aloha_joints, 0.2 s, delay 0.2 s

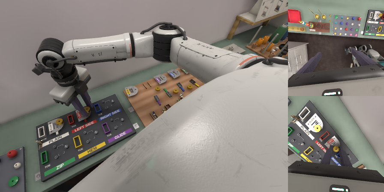R joints 75 20 -82 81 -104 91 30, 505 -82 35, -1 0 -100, 49 -87 0, 29. L joints -1 120 15 105 122 -94 20, 357 421 304, 0 0 -100, 0 -100 0, 128. Torso joints 357. Base. Head -42 52. Camera 126 -50 508, 46 -41 -79, -67 -74 0
[-0.009, 2.093, 0.253, 1.829, 2.137, -1.644, 0.353, 1.00, 1.306, 0.354, -1.427, 1.410, -1.817, 1.587, 0.527, 0.23, 0.357, 0.000, 0.000, 0.000, -0.735, 0.909]

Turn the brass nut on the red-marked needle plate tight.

[-0.009, 2.093, 0.253, 1.829, 2.138, -1.644, 0.353, 1.00, 1.349, 0.357, -1.492, 1.418, -1.779, 1.549, -0.423, 0.23, 0.357, 0.000, 0.000, 0.000, -0.735, 0.909]
